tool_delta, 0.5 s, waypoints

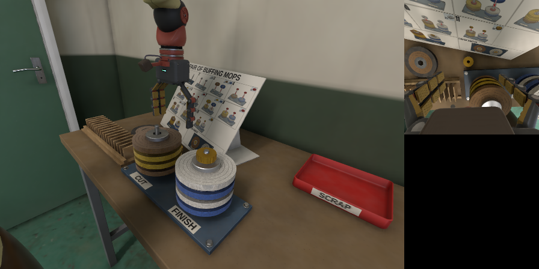R -80 220 539, 0 100 -1, 72 0 -69, 132. Base. Camera 344, 2 44 90, 100 -4 0

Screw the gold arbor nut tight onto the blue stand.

R522488557500501499500 B500500500
